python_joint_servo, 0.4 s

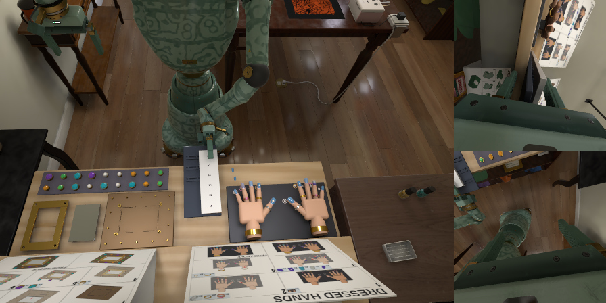R joints 123 68 -86 124 -116 136 -171, 357 -295 1142, -1 1 -100, 1 -100 -1, 110. L joints 69 3 -139 75 22 -119 93, 543 78 791, 100 4 0, 0 0 100, 53. Torso joints 315. Base. Camera 984 74 1682, -47 7 -88, 5 100 5
right.servo_j([2.145, 1.184, -1.501, 2.164, -2.027, 2.365, -2.988])
right.gripper.move(0.110)
left.servo_j([1.212, 0.058, -2.427, 1.311, 0.378, -2.083, 1.616])
left.gripper.move(0.053)
torso.move(0.315)
base.move(0.000, 0.000, 0.000)

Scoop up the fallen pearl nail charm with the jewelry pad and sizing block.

left.servo_j([1.213, 0.058, -2.429, 1.310, 0.378, -2.079, 1.616])
left.gripper.move(0.038)
